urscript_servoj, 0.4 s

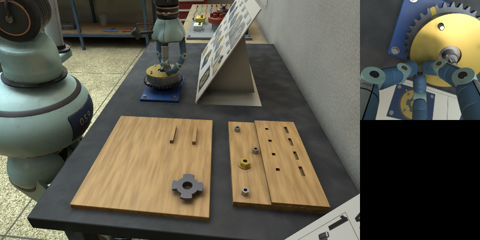R joints -15 11 131 -3 32 -64, 326 93 945, -1 0 -100, 14 99 0, 7, tips 0 -11 146, 10 5 147, -10 5 146. Torso joints 282. Base. Camera 443 -610 1246, -11 82 -57, 99 11 -3
servoj([-0.2666, 0.1898, 2.2797, -0.0608, 0.5561, -1.1187])
rq_move(243)
set_thumb([0.000, -0.011, 0.146])
set_index([0.010, 0.005, 0.147])
set_middle([-0.010, 0.005, 0.146])
set_torso([0.282])
set_base([0.000, 0.000, 0.0000])

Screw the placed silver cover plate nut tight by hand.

servoj([-0.2670, 0.1923, 2.2759, -0.0607, 0.5620, -0.1318])
rq_move(255)
set_thumb([0.000, -0.002, 0.141])
set_index([-0.004, -0.002, 0.138])
set_middle([0.004, -0.002, 0.138])
